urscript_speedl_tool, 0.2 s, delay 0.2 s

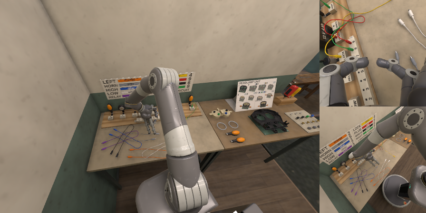R -27 767 618, 59 80 12, -22 30 -93, 16, tips 0 -21 158, 30 125 157, 0 19 160, -30 122 159. Base. Camera 890, 0 71 71, 100 0 0

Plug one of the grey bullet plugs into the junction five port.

speedl(in_tool([-0.106, 0.128, 0.050, -0.24, 0.64, -0.84]), a=5)
rq_move(227)
set_thumb([0.000, 0.000, 0.000])
set_index([0.000, 0.000, 0.000])
set_middle([0.000, 0.000, 0.000])
set_ring([0.000, 0.000, 0.000])
set_base([0.000, 0.000, 0.00])
